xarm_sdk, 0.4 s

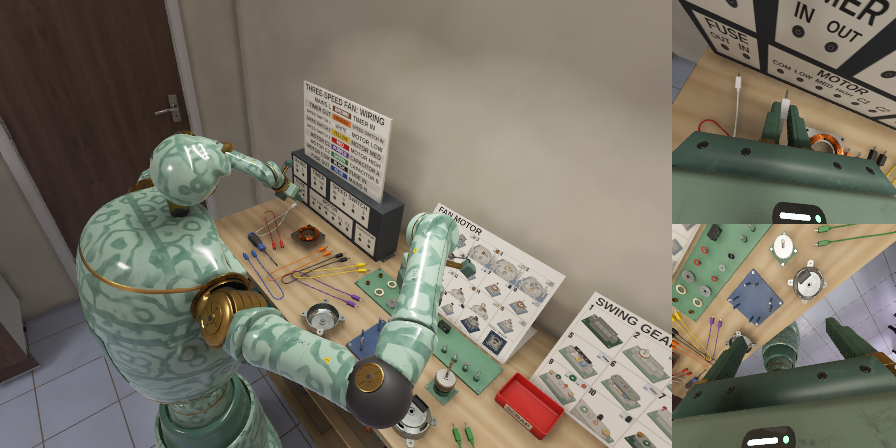R 401 -401 311, 0 1 -100, -47 -88 -1, 110. L 595 344 126, 63 11 -77, 18 -98 1, 11. Base. Camera -72 -697 932, 51 61 -60, 79 -62 4
right.set_servo_cartesian([401.1, -401.3, 310.6, -179.7, 0.3, -28.3])
right.set_gripper_position(850)
left.set_servo_cartesian([595.2, 343.7, 126.0, 179.6, -40.1, 10.9])
left.set_gripper_position(83)
base.move(0.0, 0.0, 0.0)

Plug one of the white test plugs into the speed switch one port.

right.set_servo_cartesian([401.3, -401.4, 310.5, -179.6, 0.3, -28.3])
left.set_servo_cartesian([589.5, 243.9, 157.8, 179.4, -40.1, 3.9])
left.set_gripper_position(0)
base.move(0.0, 0.1, 0.0)
